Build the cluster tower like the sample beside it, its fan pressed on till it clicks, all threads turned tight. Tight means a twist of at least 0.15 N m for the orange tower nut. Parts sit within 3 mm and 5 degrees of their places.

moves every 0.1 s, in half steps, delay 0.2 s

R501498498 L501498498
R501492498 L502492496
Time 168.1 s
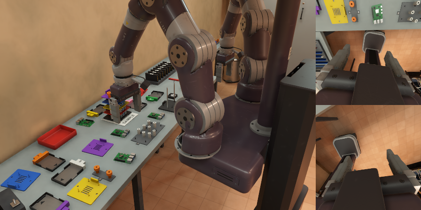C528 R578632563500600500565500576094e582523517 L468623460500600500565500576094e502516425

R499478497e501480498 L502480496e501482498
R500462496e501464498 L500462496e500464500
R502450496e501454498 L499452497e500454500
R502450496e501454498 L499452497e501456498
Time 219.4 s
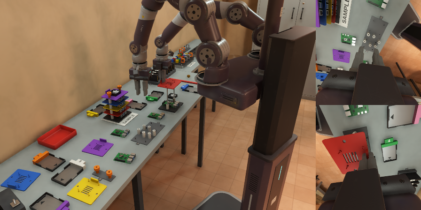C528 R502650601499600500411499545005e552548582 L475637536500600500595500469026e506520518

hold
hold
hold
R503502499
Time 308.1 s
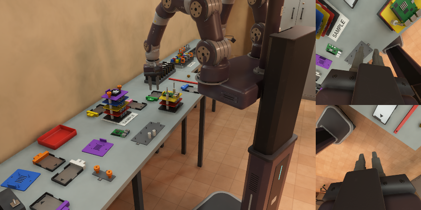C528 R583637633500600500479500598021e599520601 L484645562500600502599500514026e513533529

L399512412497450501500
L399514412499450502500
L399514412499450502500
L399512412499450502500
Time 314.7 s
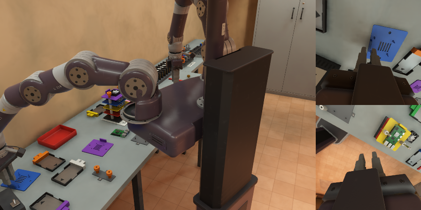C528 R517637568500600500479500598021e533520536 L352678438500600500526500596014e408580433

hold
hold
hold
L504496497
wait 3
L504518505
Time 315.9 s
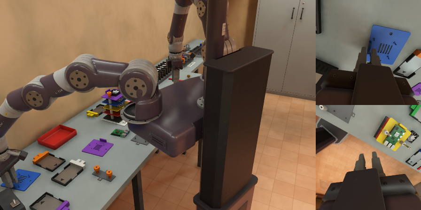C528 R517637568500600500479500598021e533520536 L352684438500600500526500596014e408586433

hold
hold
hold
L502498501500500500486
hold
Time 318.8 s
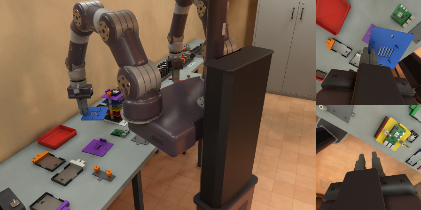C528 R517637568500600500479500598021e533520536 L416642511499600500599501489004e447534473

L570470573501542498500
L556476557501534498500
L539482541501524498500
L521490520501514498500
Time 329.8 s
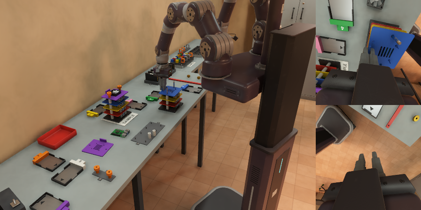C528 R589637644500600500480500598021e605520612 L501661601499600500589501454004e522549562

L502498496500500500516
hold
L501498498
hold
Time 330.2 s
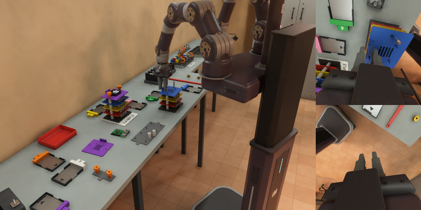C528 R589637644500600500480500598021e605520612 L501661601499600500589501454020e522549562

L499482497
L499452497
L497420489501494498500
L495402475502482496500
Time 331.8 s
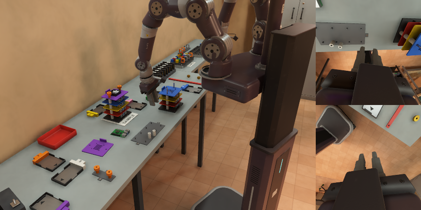C528 R589637644500600500480500598021e605520612 L488660544522597509542483589020e500540528

L475540394478416482500
L479538403478426482500
L483540425482442486500
L489544453488466493500
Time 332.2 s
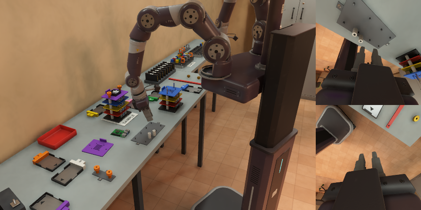C528 R589637644500600500480500598021e605520612 L483668522531594512482494598020e489549512

L497536480494486499500
L501518494497496501500
hold
hold
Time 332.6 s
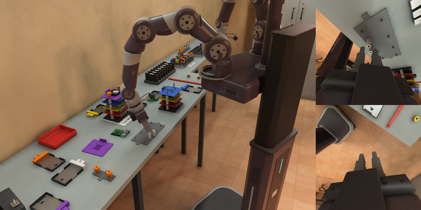C528 R589637644500600500480500598021e605520612 L481675516532594512466500594020e486556507

hold
L500498500
L500502500
L501520498
L503538499
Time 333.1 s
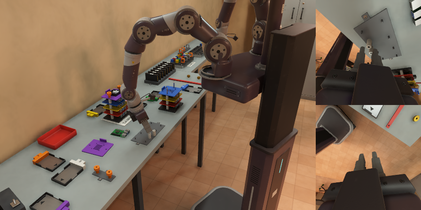C528 R589637644500600500480500598021e605520612 L481675516532594512466500594020e486556507

L503540499
L503532499500500500500
L503516499
hold
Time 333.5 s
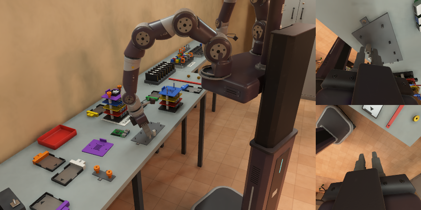C528 R589637644500600500480500598021e605520612 L481683516532594512466500594020e484564507

L503498499
hold
hold
hold
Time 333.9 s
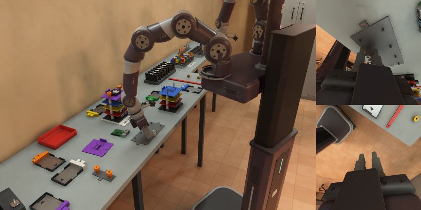C528 R589637644500600500480500598021e605520612 L481684516532594512466500594020e484564507

L502498501
hold
hold
hold
L503498499500500500479
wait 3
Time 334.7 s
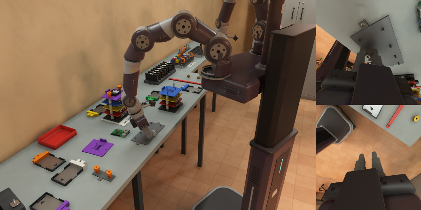C528 R589637644500600500480500598021e605520612 L481684516532594512466500594014e484564508

L500482500
L500454500
L503424506
L510404519
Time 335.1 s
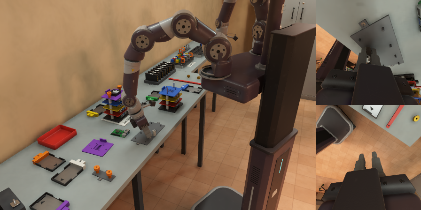C528 R589637644500600500480500598021e605520612 L481682516532594512466500594013e485560508

L518404546
L527424576
L535444600501502498500
L537454608501502498500
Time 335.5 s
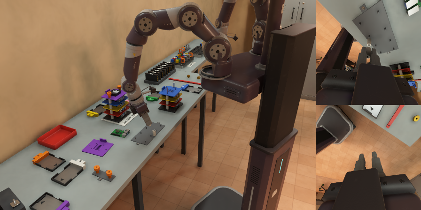C528 R589637644500600500480500598021e605520612 L483664523532594511466500594013e491544514

L537456608501502498500
L537454608
L538456607503502499500
L537456608
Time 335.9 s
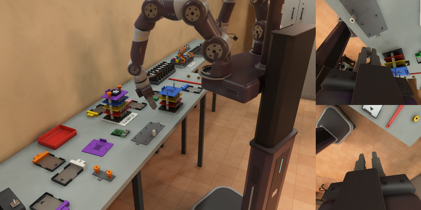C528 R589637644500600500480500598021e605520612 L490654545532594510468501595013e499536529

L537456608
L536456610
L535464605501502498500
L531480594
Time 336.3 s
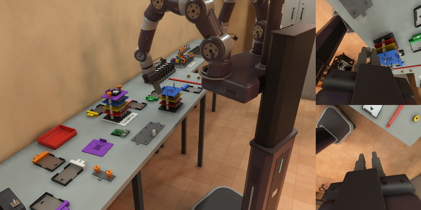C528 R589637644500600500480500598021e605520612 L498645568532594510468501595013e508532541

L524502570
L514526537
L505532512
hold
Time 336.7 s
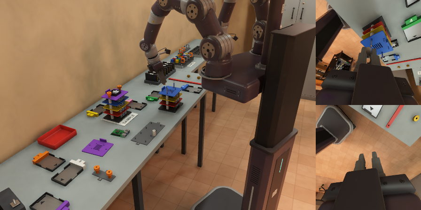C528 R589637644500600500480500598021e605520612 L503643585533594510469501595013e512535549

L499504497
hold
hold
L512502502502500501500
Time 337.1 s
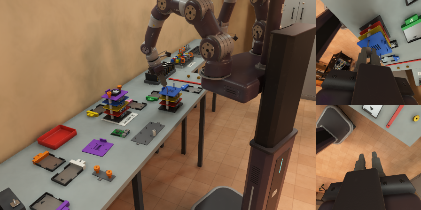C528 R589637644500600500480500598021e605520612 L503647586533594510469500595013e511536549

L522504505
L519504503
hold
hold
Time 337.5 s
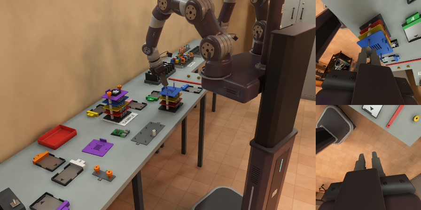C528 R589637644500600500480500598021e605520612 L506647587533594511469500595013e513536550

hold
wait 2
L500498496
hold
hold
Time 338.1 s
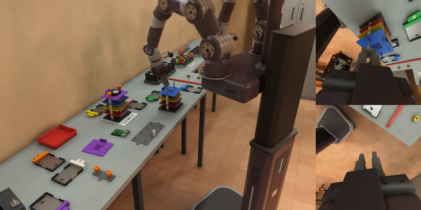C528 R589637644500600500480500598021e605520612 L506648586533594511469500595013e513536550

hold
L501502498
L501506498
L501508498
L501510498
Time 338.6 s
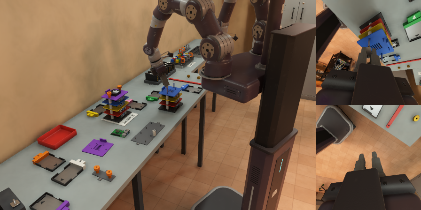C528 R589637644500600500480500598021e605520612 L506648586533594511469500595013e512537550

L501510498
L501510498
L501508498
L501498498
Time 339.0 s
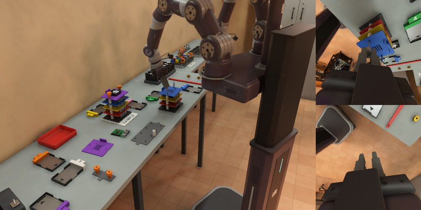C528 R589637644500600500480500598021e605520612 L506650586533594511469500595013e512538551

hold
hold
hold
hold
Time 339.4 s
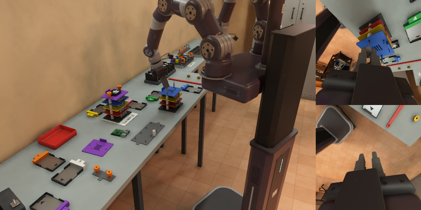C528 R589638644500600500480500598021e605520612 L506650587533594511469500595013e512538551

hold
hold
L500498500502502501500
hold
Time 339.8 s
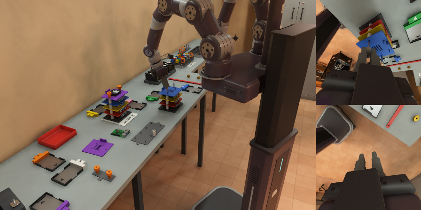C528 R589637644500600500480500598021e605520612 L506650586533594511469500595013e512538551

L500500496
hold
L502500496
hold
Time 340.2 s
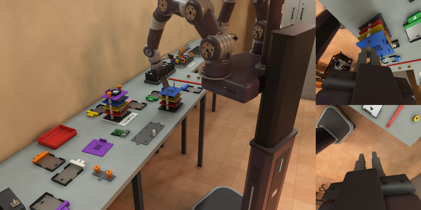C528 R589637644500600500480500598021e605520612 L506650586533594512470499595013e512538551

L499500497
hold
L502500496
L502502496
L502504496
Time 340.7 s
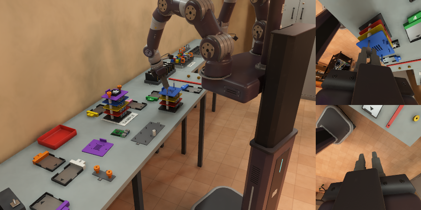C528 R589637644500600500480500598021e605520612 L506650586533594511470499595013e512538551

L501508498
L501498498
hold
hold
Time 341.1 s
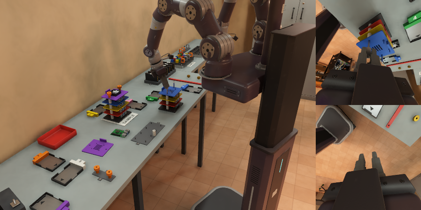C528 R589637644500600500480500598021e605520612 L506650586533594512470499595013e512538551

hold
hold
hold
L502500496
L502498496
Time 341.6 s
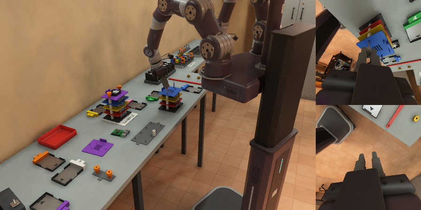C528 R589637644500600500480500598021e605520612 L506650586532594511470499595013e512538551

L504498497500498500500
L503500499
L501502498
L501506498
L501508498
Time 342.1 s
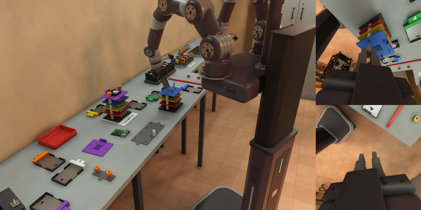C528 R589637644500600500480500598021e605520612 L506650586532594512469499595013e512538551

L501498498
hold
hold
hold
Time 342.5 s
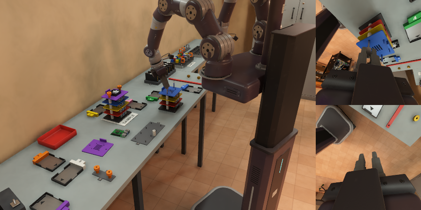C528 R589638644500600500480500598021e605520612 L506650586532594512469499595013e512538551

hold
hold
hold
hold
L499500497
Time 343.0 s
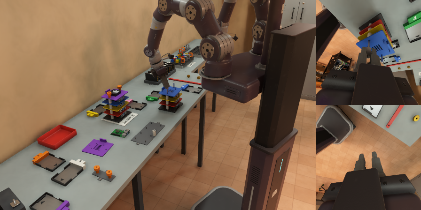C528 R589637644500600500480500598021e605520612 L506650586532594512469499595013e512538551

L500500496
hold
L501498498
hold
L499498497
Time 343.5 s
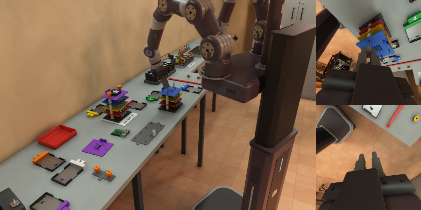C528 R589637644500600500480500598021e605520612 L506650586532594512469499595013e512538551

hold
L502500496
L504502497
L502504496
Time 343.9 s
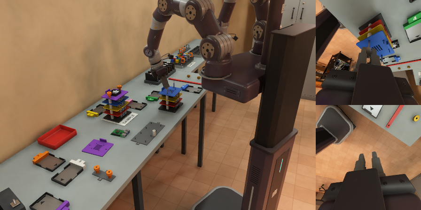C528 R589637644500600500480500598021e605520612 L506650586532594512469499595013e512538551

L501506498
hold
hold
hold
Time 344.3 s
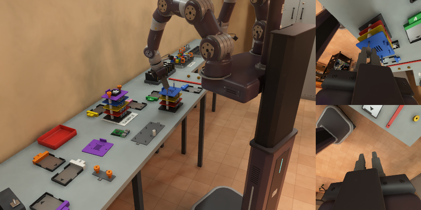C528 R589637644500600500480500598021e605520612 L506651586532594512469499595013e512539551

L499524497
L499548497
L499540497500500500500
L502514496
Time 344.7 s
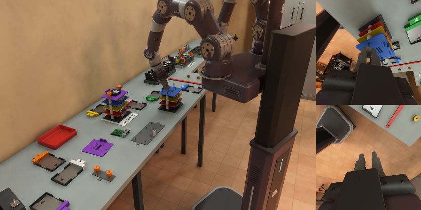C528 R589637644500600500480500598021e605520612 L506656586533594512469499595013e511543552

hold
L502498496
L501498498500500500510
L501498498500500500507
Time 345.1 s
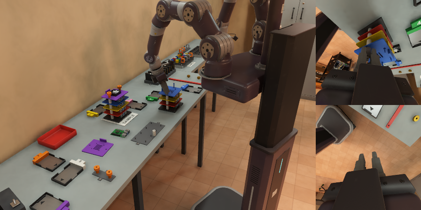C528 R589637644500600500480500598021e605520612 L506658586532594512469499595013e510544553

hold
hold
L501494498
L501468498
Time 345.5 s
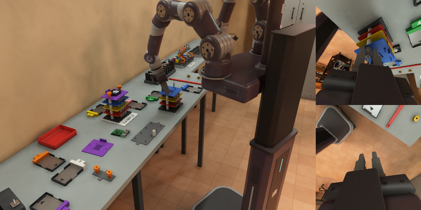C528 R589637644500600500480500598021e605520612 L506658586532594511469499595020e510544553

L499440493
L493426471500504500500
L484434446498506499500
L476476417498508499500
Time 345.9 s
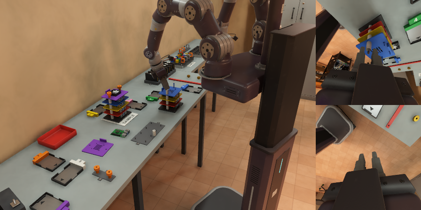C528 R589637644500600500480500598021e605520612 L505648584532594512470499595020e512536549

L470524395498512499500
L465550386498512499500
L465554384498512499500
L466552385500512500500
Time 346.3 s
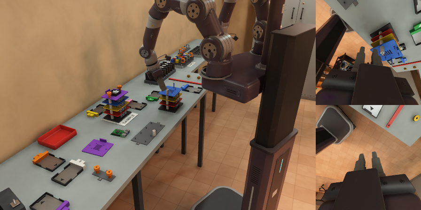C528 R589637644500600500480500598021e605520612 L500650565533594509476499597020e506535540

L468552381499514502500
L467552383499514502500
L468554386497512501500
L470552395497510501500
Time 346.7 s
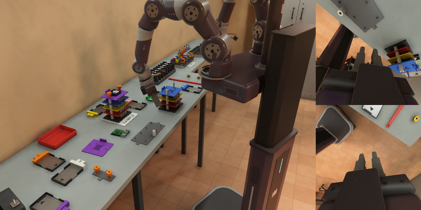C528 R589637644500600500480500598021e605520612 L493661541534594506485499599020e496542527

L476550410497510501500
L483548439
L492544468
L499528488499502502500
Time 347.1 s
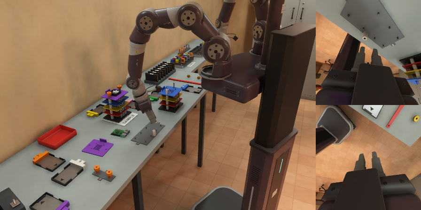C528 R589637644500600500480500598021e605520612 L487671523535594504491499600020e489552516

L502512496
hold
hold
hold
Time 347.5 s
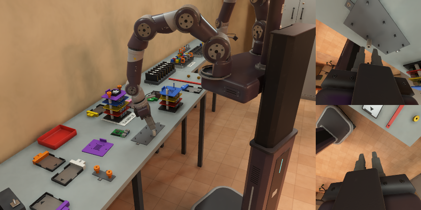C528 R589637644500600500480500598021e605520612 L487675522534594503492500600020e488555516

hold
L502498501
hold
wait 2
L503520499
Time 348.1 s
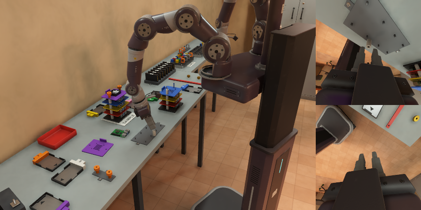C528 R589637644500600500480500598021e605520612 L487675522534594503492500600020e488555516

L503540499
L503542499
L501532498
L503516499
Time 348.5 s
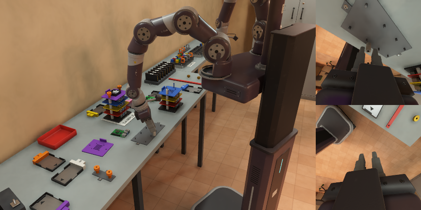C528 R589637644500600500480500598021e605520612 L487682522534594503492500600020e486561516

L503504499
hold
hold
L501498498500500500479
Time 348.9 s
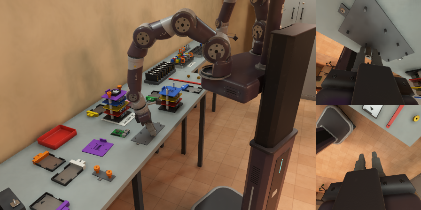C528 R589637644500600500480500598021e605520612 L487684522534594503492500600020e486563516

hold
hold
hold
L502494501
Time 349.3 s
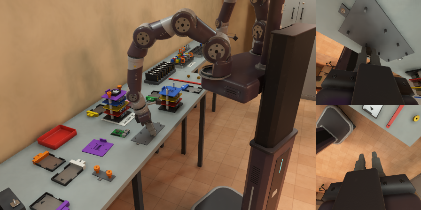C528 R589637644500600500480500598021e605520612 L487684522534594503492500600013e486563516

L502468501
L504438505
L512414524
L520406552
L529420581498502499500
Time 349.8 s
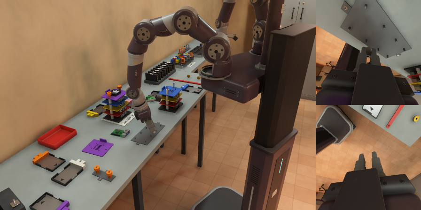C528 R589637644500600500480500598021e605520612 L487676523534594503491500600013e489553517

L536436603
L539448614501502498500
L539450614
L540450612
